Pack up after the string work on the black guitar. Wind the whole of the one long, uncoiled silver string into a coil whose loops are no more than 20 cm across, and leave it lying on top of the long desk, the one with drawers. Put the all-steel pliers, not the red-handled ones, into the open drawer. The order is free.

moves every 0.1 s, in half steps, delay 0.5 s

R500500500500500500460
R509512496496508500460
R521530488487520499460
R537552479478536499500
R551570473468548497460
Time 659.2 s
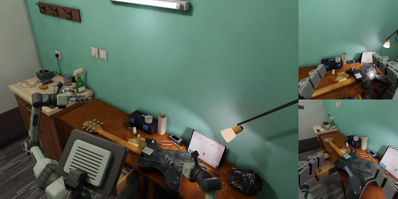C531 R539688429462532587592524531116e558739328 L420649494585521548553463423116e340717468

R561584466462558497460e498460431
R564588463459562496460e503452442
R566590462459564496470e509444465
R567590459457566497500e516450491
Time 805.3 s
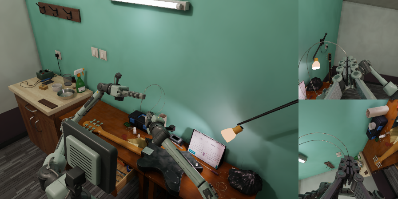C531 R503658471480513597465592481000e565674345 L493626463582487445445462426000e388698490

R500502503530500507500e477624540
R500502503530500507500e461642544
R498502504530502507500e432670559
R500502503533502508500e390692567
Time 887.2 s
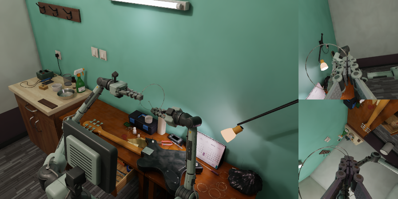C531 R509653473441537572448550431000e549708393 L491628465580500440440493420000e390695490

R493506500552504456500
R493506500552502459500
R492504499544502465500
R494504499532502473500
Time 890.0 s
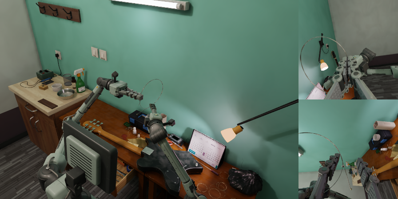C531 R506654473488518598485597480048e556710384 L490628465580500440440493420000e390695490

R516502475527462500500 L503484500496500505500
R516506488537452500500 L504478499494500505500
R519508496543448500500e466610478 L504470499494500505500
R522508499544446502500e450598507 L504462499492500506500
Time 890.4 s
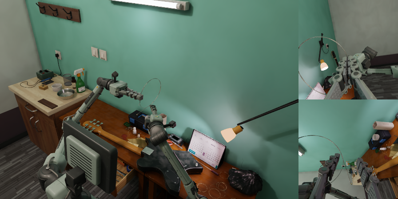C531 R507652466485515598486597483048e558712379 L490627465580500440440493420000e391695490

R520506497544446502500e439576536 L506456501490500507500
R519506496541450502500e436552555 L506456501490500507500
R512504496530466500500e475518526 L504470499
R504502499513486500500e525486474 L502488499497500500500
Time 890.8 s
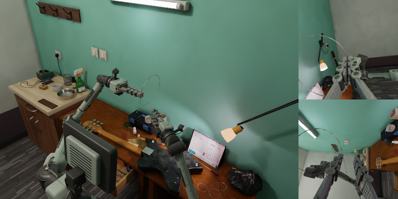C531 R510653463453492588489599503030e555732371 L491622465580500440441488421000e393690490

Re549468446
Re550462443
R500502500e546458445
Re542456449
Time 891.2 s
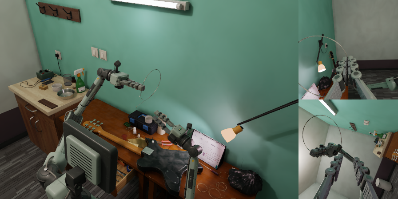C531 R514654462427470561483595526030e545743378 L492614465580501440441480422000e397683489

Re535454454
Re532452456
Re528448461
Re524452465
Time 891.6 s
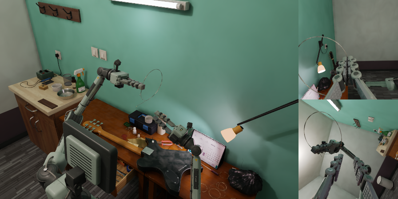C531 R514654462426469560483595527030e556735367 L492614465580500440441480422000e397684489

Re520452467
Re517452470
R501500502e514454472
R500496503509496506494e503486498 L500490500497498502500
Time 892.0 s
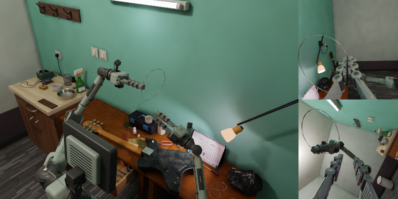C531 R514654462426469560483595527030e563725357 L492614465580500440441480422000e397684489

R495490506528488517500 L503470500494498505500
R485484514542484529500 L507456500490500507500
R480474520547490540500 L508452501489500508500
R476468521548496547500 L506454501490500507500
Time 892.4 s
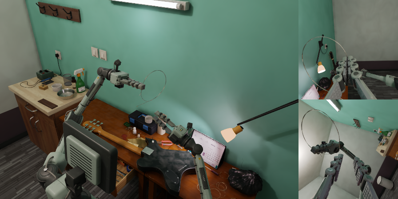C531 R514654462426469560482595527030e567714351 L492613465580500440441480422000e397683489

R474466519548498551500 L504456499492500506500
R477468520548498551500 L504462499492500506500
R477470520544496549500 L504468499492498506500
R478474517540496543500 L503474500494498502500
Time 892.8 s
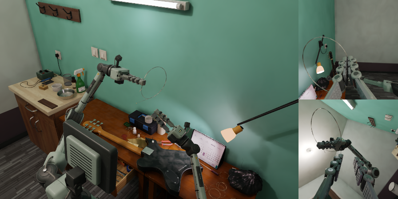C531 R511651464430441542462579548025e558731366 L494605465580500440442472423000e400676488

R482480513530498533500 L503482500496500501500
R489488508518500521500 L503490500
hold
hold
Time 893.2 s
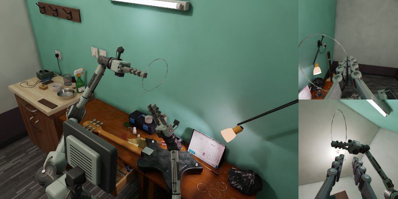C531 R506643468458410513438539568024e529749392 L495597465580501440444465425000e404669485

L500500500
hold
hold
hold
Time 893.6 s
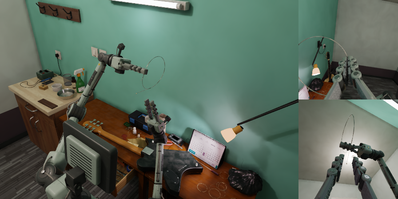C531 R503641470473404498433517572024e514749402 L495594465580500440444463426000e405667484

hold
hold
hold
hold
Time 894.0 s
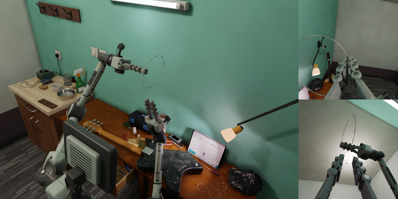C531 R504641470473404499433518572024e514749402 L495594465580500440444463426000e405667484

hold
hold
hold
hold
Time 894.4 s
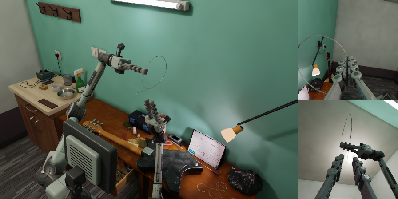C531 R504641470473404499433518572024e514749402 L495594465580500440444463426000e405667484

hold
hold
hold
hold
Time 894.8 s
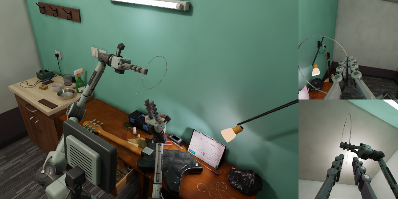C531 R504641470473404499433518572024e514749402 L495594465580500440444463426000e405667484

hold
hold
hold
hold
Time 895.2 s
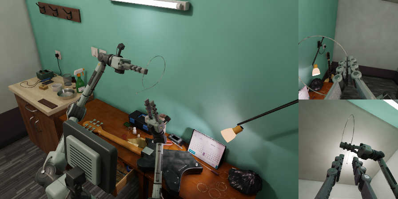C531 R504641470473404499433518572024e514749402 L495594465580500440444463426000e405667484

hold
hold
hold
hold
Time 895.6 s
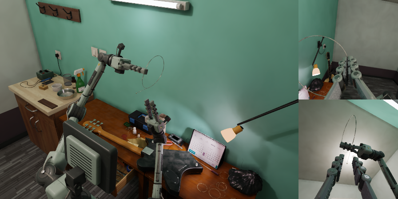C531 R504641470473404499433518572024e514749402 L495594465580500440444463426000e405667484

hold
hold
hold
hold
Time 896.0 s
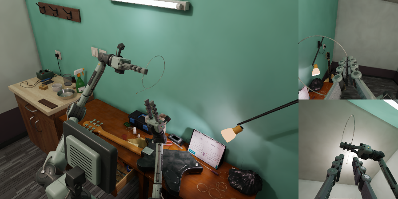C531 R504641470473404499433518572024e514749402 L495594465580500440444463426000e405667484

hold
hold
hold
hold
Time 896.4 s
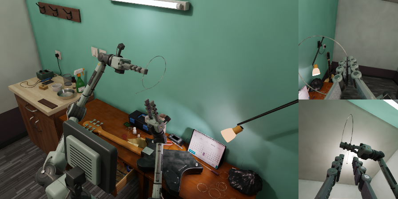C531 R504641470473404499433518572024e514749402 L495594465580500440444463426000e405667484

hold
hold
R485480494493508510500
R469460486486516518500
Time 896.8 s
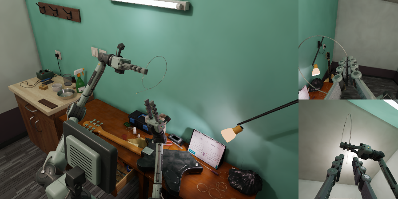C531 R504641470473404499433518572024e514749402 L495594465580500440444463426000e405667484

R467448482486516518500
R476448491489512516500
R484452499
R491460502
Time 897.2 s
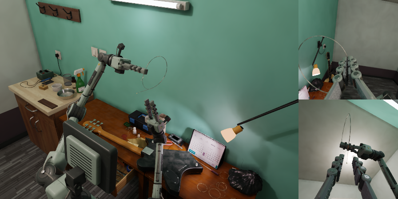C531 R503639470476403502434517573024e512750402 L495594465580500440444463426000e405667484

R497476502
hold
hold
R500500500500500500476
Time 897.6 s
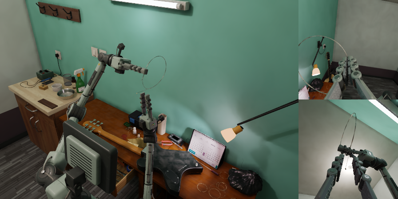C531 R497628468487401511439516578024e502752405 L495594465580500440444463426000e405667484

hold
hold
hold
hold
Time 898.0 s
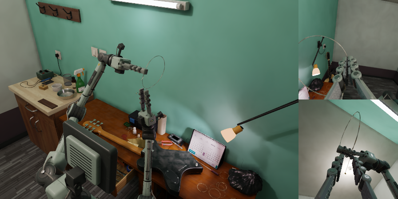C531 R496625468487401511439516578024e502750406 L495594465580500440444463426000e405667484

hold
hold
hold
hold
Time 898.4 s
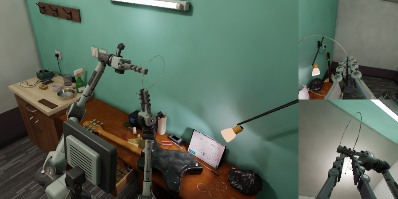C531 R496625468487401511439516578004e502750406 L495594465580500440444463426000e405667484

hold
hold
hold
hold
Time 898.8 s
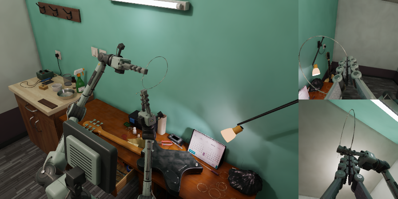C531 R496625468487401511439516578000e502750406 L495594465580500440444463426000e405667484

hold
hold
hold
hold
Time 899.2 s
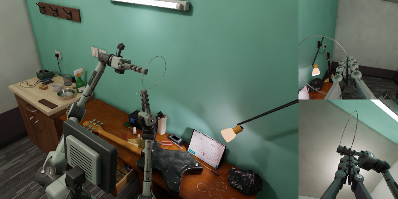C531 R496625468487401511439516578000e502750406 L495594465580500440444463426000e405667484

hold
hold
hold
hold
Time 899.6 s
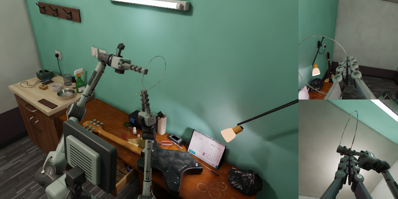C531 R496625468487401511439516578000e502750406 L495594465580500440444463426000e405667484

R506510498490492483500 L499508498502500499500
R510522497481482464500 L497520500505500496500
R516534498477478452500 L499534498510500493500
R514542502476476445500e678424417 L496544498513500490500
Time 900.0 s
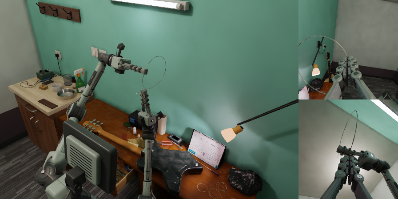C531 R496625468487401511439516578000e502750406 L495594465580500440444463426000e405667484

R517550502477476442500 L492552496514500489500
R521556502477480440500 L494558495516500488500
R521558502477482440500 L492562496517500490500
R523554500476482441500 L492560496517502490500
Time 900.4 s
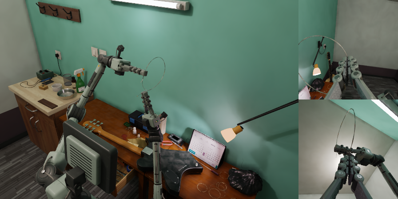C531 R498630468459411520438543566000e526746397 L494600464580500440443469424000e403671486

R523548500471484444500 L494554495516502488500
R523540498468488447500 L495548496514500489500
R522530493464490449500 L495536496512500493500
R520518490461490454500 L496524498508502497500
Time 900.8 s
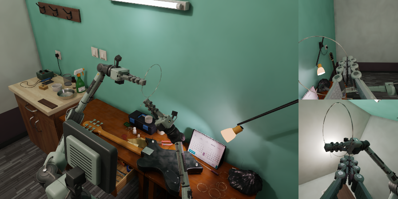C531 R502643468422442524456577546000e553724382 L493612463580500441441484421000e398682489

R517506490457490470500 L499514498503502498500
R511498492453492488500
R505494494451496512500
R504492495452500529500
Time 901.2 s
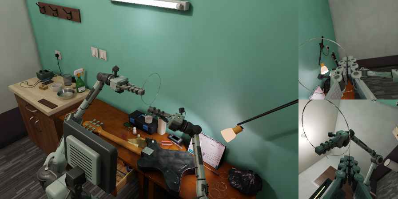C531 R507650468406477525483596525000e560703377 L492621463581500441441495419000e394690490

R505494496449502536500
R503492498449502538500e516516465
R502492496447502540500
R502492496447502540500
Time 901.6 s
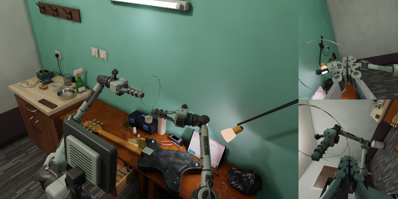C531 R510650466403495523492599490000e560691376 L492623463580500440440497420000e393692490

R505494496449500538500 L500500500
R505494496449500536500
R502494496450502533500
R500492497454506525500
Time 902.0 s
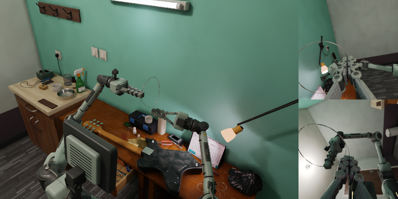C531 R510648465408476531463578449000e564695368 L492623463580500440440497420000e393692490

R496494501460512497500
R490496503464518469500
R487494502465522454500
R490494503466522451500
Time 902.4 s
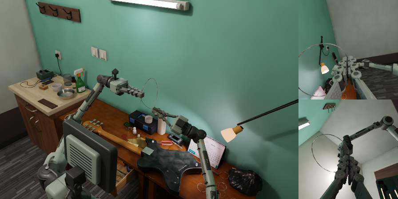C531 R511647464415467542447545428000e567697359 L492623463580500440440497420000e393692490

R491496504466522448500
R491498504466522448500e450376487
R490496503464522449500
R492494503468522451500
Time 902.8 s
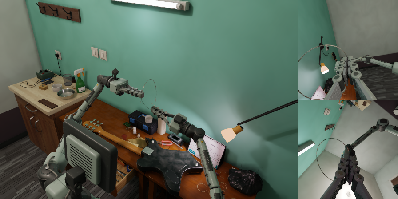C531 R509646465419494559443533425000e566680350 L492623463580500440440497420000e393692490

R492496503481522452500
R491500502498518454500
R493502500520514457500
R493504500539508458500
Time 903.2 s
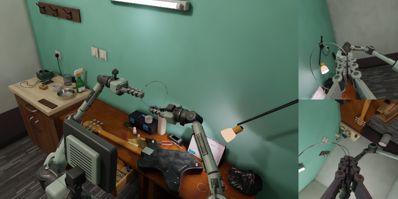C531 R507645465436539566444535425000e557654347 L492623463580500440440497420000e394692490

R494504499546504458500
R492504499546504458500
R492504499541504464500
R493502498531502474500e489492468
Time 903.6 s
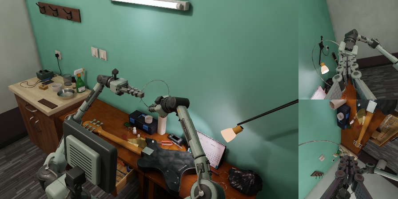C531 R505645466463557573448553433000e547640344 L492623463580500440440497420000e394692490

R496500498516500485500
hold
R500500500
hold
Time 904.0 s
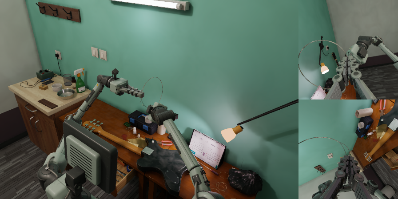C531 R504646466481538591468585458000e544638332 L492623463580500440440497420000e394692490

hold
hold
hold
hold
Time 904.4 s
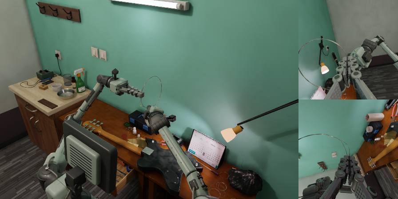C531 R503646466483532593473590464000e544637330 L492623463580500440440497420000e394692490

hold
hold
hold
hold
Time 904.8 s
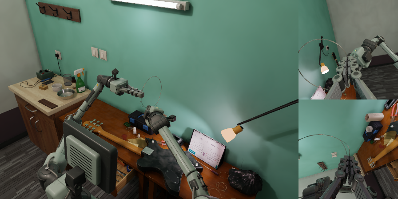C531 R503646466483532593473589464000e544637330 L492623463580500440440497420000e394692490

hold
hold
hold
hold
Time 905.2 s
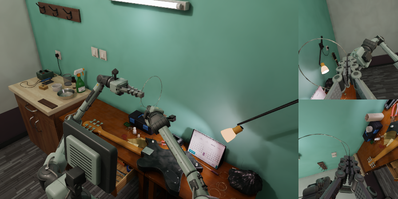C531 R503646466483532593473589464000e544637330 L492623463580500440440497420000e394692490

hold
hold
hold
R500500500500500500540
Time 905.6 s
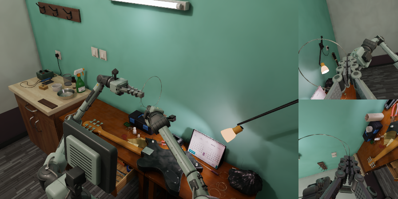C531 R503646466483532593473589464000e544637330 L492623463580500440440497420000e394692490

R500500500500500500540
R500500500500500500540
R500500500500500500540
R500500500500500500540
